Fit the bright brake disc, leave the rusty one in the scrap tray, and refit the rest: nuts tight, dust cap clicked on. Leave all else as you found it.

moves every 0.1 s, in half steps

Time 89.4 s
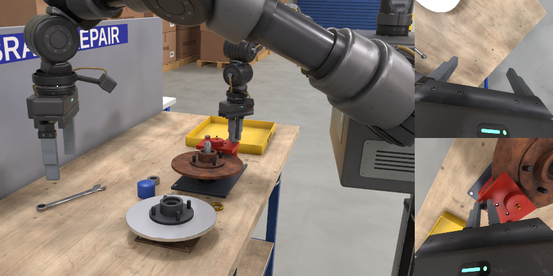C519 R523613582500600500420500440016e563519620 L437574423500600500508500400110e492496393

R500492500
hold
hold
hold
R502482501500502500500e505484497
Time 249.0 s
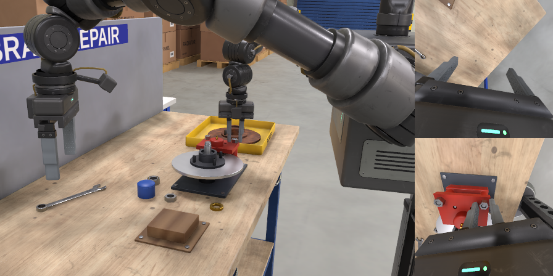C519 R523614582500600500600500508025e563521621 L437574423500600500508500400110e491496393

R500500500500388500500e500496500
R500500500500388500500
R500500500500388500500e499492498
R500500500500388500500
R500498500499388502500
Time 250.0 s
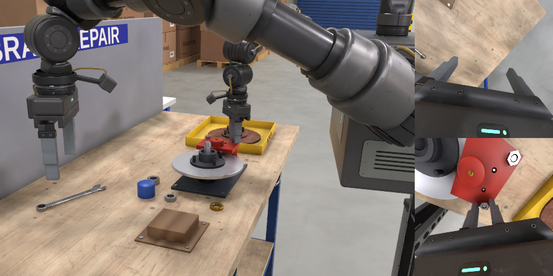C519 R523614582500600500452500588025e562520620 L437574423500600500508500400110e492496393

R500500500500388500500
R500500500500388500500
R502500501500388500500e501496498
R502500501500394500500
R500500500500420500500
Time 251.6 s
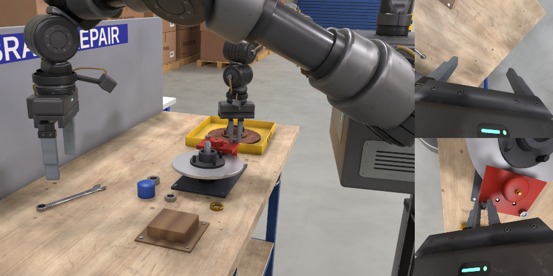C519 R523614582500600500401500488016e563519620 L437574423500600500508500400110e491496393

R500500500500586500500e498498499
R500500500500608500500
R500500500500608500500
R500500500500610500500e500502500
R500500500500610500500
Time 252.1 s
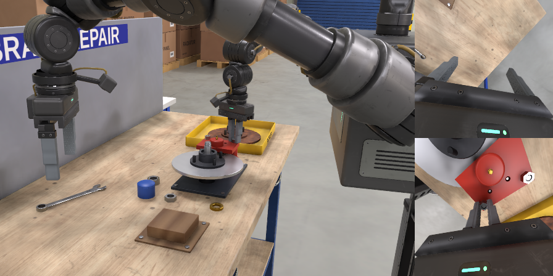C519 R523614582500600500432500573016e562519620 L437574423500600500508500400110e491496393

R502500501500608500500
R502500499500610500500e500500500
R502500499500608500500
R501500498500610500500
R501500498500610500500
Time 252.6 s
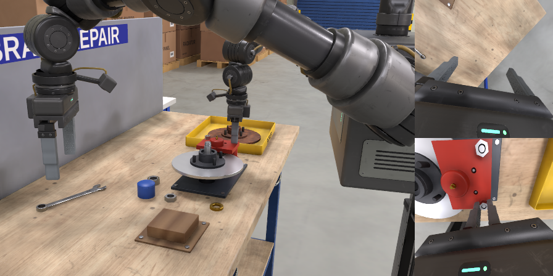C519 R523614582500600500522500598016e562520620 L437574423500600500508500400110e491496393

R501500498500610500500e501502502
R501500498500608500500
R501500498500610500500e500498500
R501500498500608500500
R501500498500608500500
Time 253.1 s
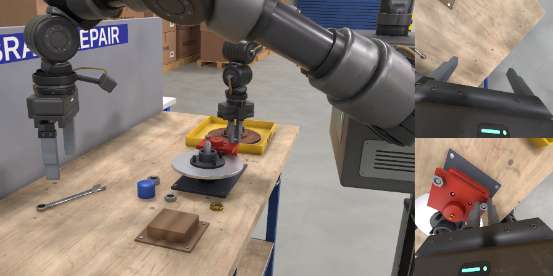C519 R523614582500600500593500537016e563521620 L437574423500600500508500400110e491496393

R501500498500610500500e500500500
R501500498500610500500
R501500498500610500500
R501500498500608500500
R501500498500610500500e500500500
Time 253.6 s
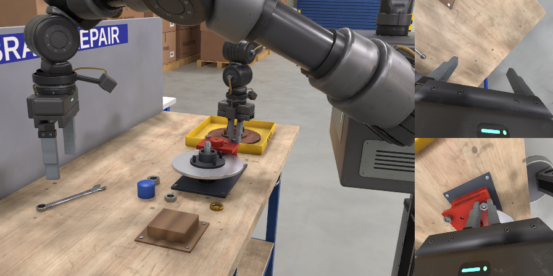C519 R523614582500600500583500445016e563522621 L437574423500600500508500400110e491496393

R501500498500610500500
R501498498500610500500
R501498498500602500500
R501498498500568500500e500498500
R501498498500532500500
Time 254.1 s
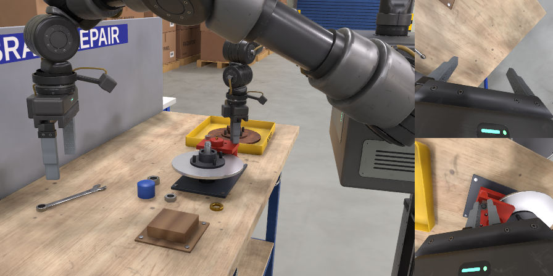C519 R523615582500600500523500403017e563522621 L437574423500600500508500400110e491496393

hold
hold
R501498498500506500510
R501498498500504500509
hold
hold
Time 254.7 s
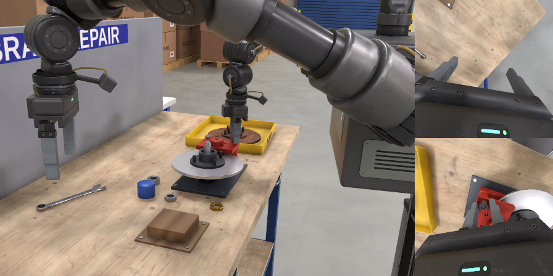C519 R523614582500600500521500402025e563522621 L437574423500600500508500400110e491496393

R500496500
R499474502
R494450498500502500529
R470440483
R439446468500500500500
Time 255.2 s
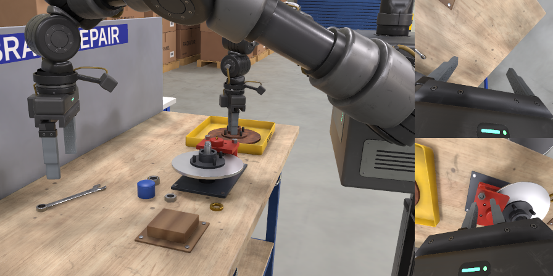C519 R519605580500600500520500402035e562517620 L437574423500600500508500400110e491496393

R413468456e423464449
R400490450
R395506447
R397514447
R400522448
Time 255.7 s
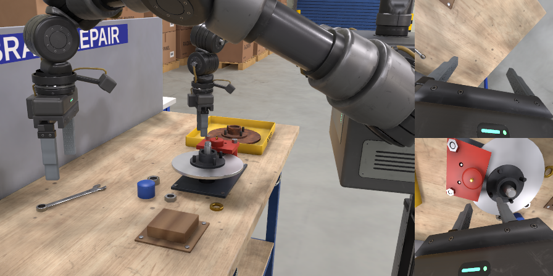C519 R496603568501600500520500402054e540513604 L437574423500600500508500400110e492496393

R400526448
R400532450e423522422
R400538450e425526414
R404546451e430536411
R413554456e438548413
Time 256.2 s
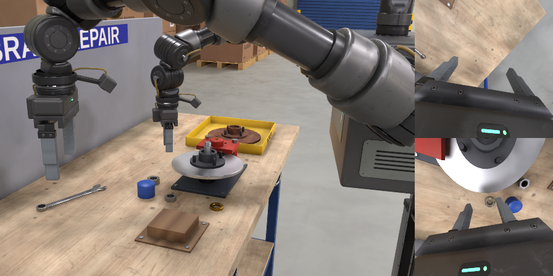C519 R468613553501600500520500402054e520520583 L437574422500600500508500400110e491496393

R430570467e451554425
R454582480
R476578491
R492560500
R501534504
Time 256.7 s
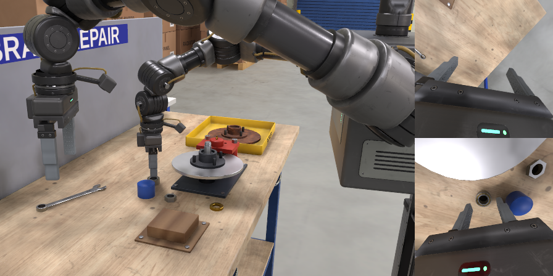C519 R460630549501600500520500402054e512533569 L437574423500600500508500400110e492496393

hold
R502500501
hold
hold
R500512500
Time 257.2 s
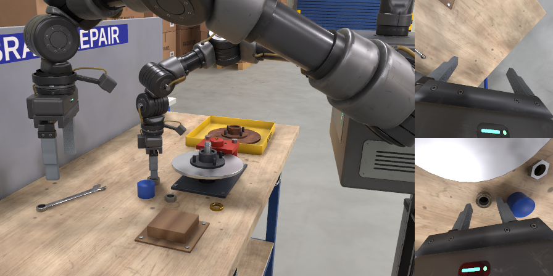C519 R460631549500600500520500402054e512534570 L437574422500600500508500400110e492496393

R500524500
R500528500
R499522502
R500512500
hold
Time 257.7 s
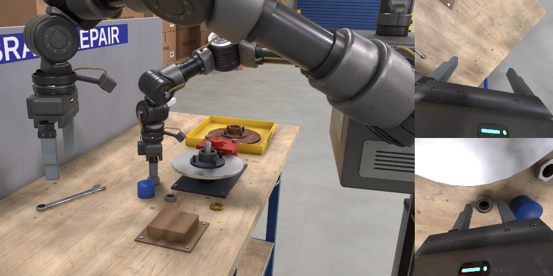C519 R460637549500600500520500402054e511538569 L437574423500600500508500400110e492496393

hold
R500500500500500500460
R500500500500500500460
R500500500500500500460
R500500500500500500460
R500500500500500500490
R500500500500500500490
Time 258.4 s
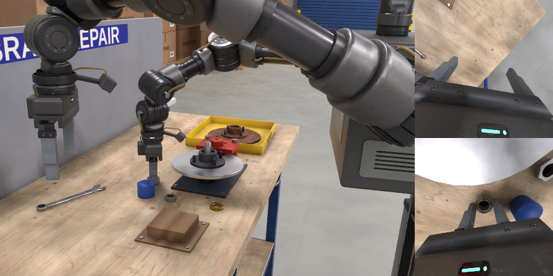C519 R460637549500600500520500402037e511539569 L437574423500600500508500400110e492496393

R500500500500500500490
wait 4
R500478500
R502454501500498500500
R508428500500490500500
R520416502500482500500
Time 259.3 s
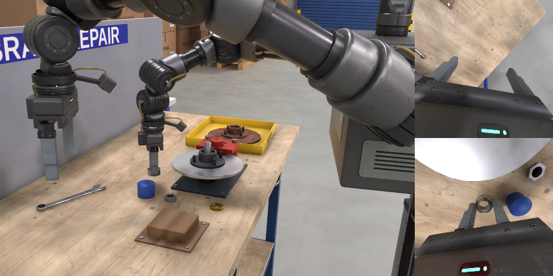C519 R461627550500600500524500403037e512533571 L437574423500600500508500400110e492496393

R539410503500472500500e527422537
R561414505500466500500e538418548
R577422506501464498500
R588428505499464498500
R594434506499462498500
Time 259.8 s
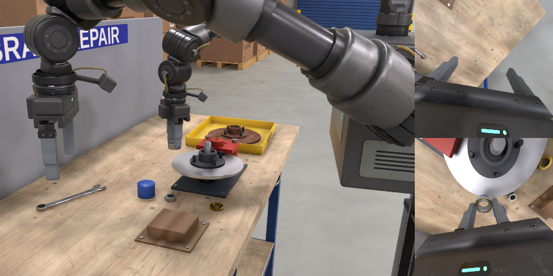C519 R478606551499600500552500415037e523514584 L437574423500600500508500400110e491496393

R598444507501462498500
R602456507501462498500e557458550
R598472507501464498500e553468547
R571498506499470498500e534490533
R539520503499478498500
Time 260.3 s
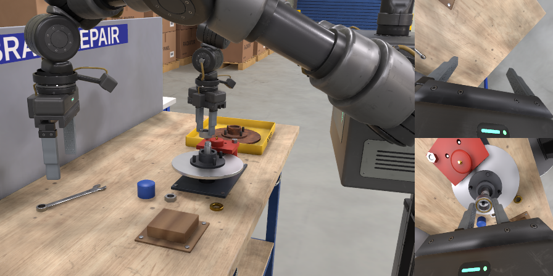C519 R500599553500600500575500434037e536505596 L437574423500600500508500400110e491496393

R516522501
R504510499500496500500
hold
hold
hold
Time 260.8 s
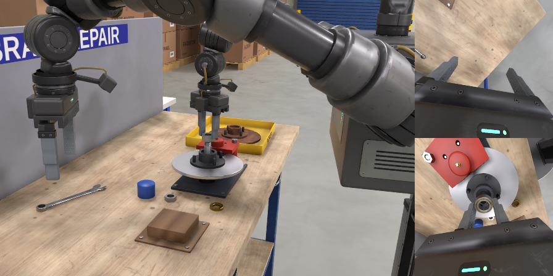C519 R501601553500600500577500437037e536507597 L437574422500600500508500400110e491496393

R500512500
R498524501
R499528502
R500524500
hold
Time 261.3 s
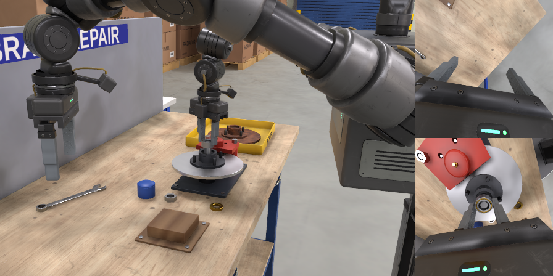C519 R501607553500600500577500436037e534511597 L437574423500600500508500400110e491496393

R501504498
R500500500
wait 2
R502500501
R502504501
R500512500
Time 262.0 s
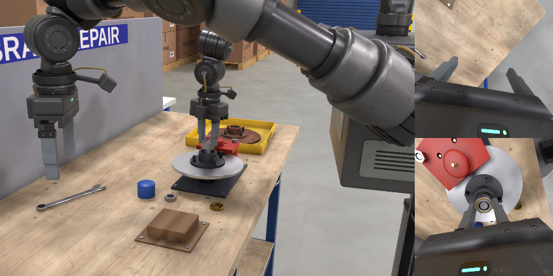C519 R501607553500600500577500436037e534511597 L437574423500600500508500400110e491496393

R500518500
R500518500
R500514500
hold
hold
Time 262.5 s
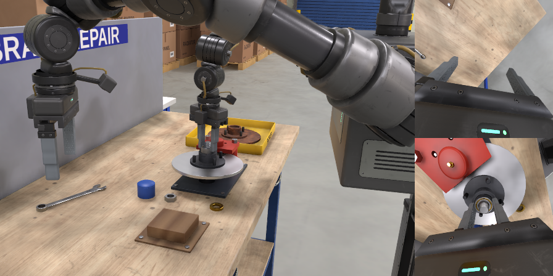C519 R501611553500600500577500437037e533514597 L437574423500600500508500400110e491496393

hold
R502504501
R502510501
R500510500
R500504500
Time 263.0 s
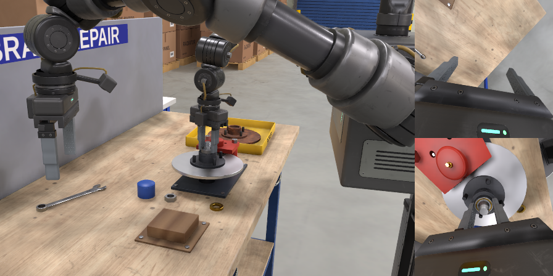C519 R501612553500600500577500437037e533515597 L437574423500600500508500400110e491496393

hold
hold
R500502500500500500511
hold
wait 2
R501484498
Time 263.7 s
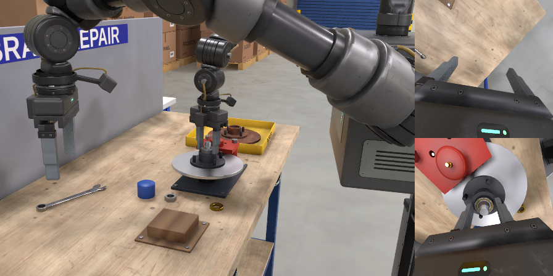C519 R501613553500600500577500437048e532515597 L437574423500600500508500400110e491496393

R501458498e509468496
R504442487500494500506e510454488
R507440462500484500500
R511462434500472500500
R513498410500464500500
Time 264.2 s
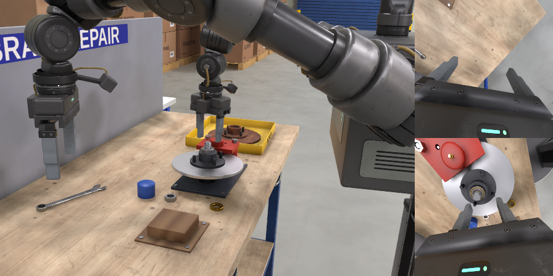C519 R502602548500600500582500442054e533506593 L437574423500600500508500400110e492496393

R516532401501460498500
R514546400500458500500
R515554404500458500500e439530416
R516562407500458500500e441538414
R515572419500460500500e448552421
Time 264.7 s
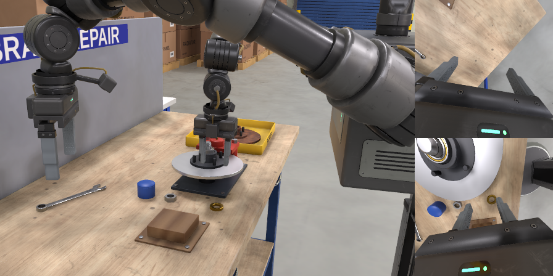C519 R506613521500600501598500479054e517513572 L437574423500600500508500400110e491496393

R511582434498462499500e458564436
R506582458498470499500
R503570482
R503546497
R502522501
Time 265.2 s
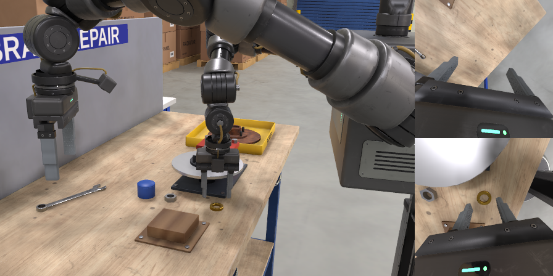C519 R508631511501600500600499499054e510528562 L437574423500600500508500400110e492496393

R500504500
hold
hold
R500516500
R500532500
